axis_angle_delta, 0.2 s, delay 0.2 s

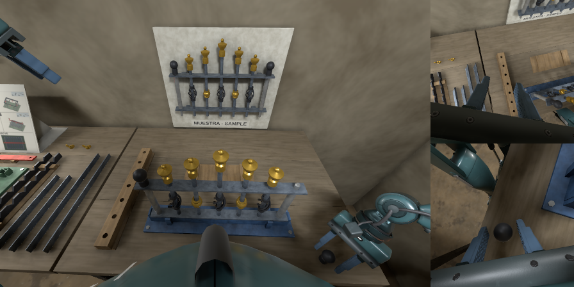R 231 -306 39, -23 41 -88, 88 48 0, 50. L 487 375 424, 39 -18 -90, -45 -89 -1, 44. Base. Head 0 43. Camera 112 0 567, 73 0 -69, 0 -100 0

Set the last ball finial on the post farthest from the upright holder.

right position: 0.0 0.0 -0.1; rotation: -0.17 -0.95 -0.28 0.1
